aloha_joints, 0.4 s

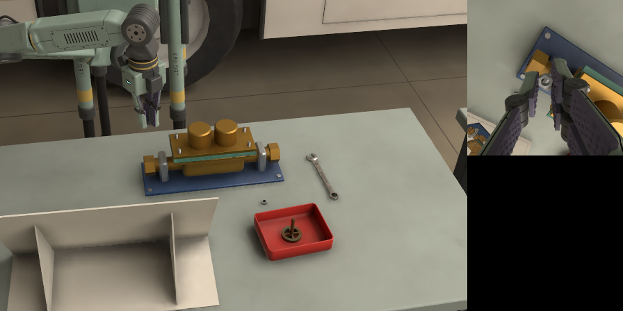R joints 51 111 -59 120 -56 104 -142, 553 95 166, 0 0 -100, -66 75 0, 12. Torso joints 604. Base. Camera 1814 242 1130, -76 3 -65, 2 100 3
[0.890, 1.933, -1.033, 2.092, -0.976, 1.814, -2.486, 0.10, 0.604, 0.000, 0.000, 0.000]

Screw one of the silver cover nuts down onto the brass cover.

[0.699, 1.921, -1.063, 2.080, -1.004, 1.799, -2.548, 0.06, 0.603, 0.000, 0.000, 0.000]
